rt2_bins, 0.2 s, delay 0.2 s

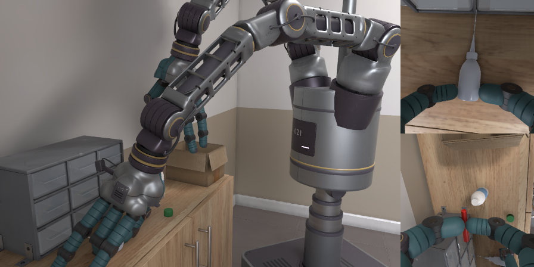R 783 73 249, 20 -27 -94, -59 74 -33, 1, tips 0 -19 209, 37 133 228, 0 10 210, -37 141 225. L 987 338 9, 34 -18 -92, -66 -75 -9, 32, tips 0 33 207, 37 -147 220, 0 -27 210, -37 -149 218. Camera 1031 1057 442, -35 -91 -21, -94 35 0

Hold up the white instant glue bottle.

0 128 128 128 126 129 130 255 128 128 128 128 128 128 128 128 128 128 128 128 125 131 130 128 128 128 234 128 127 128 128 131 129 128 129 128 128 132 130
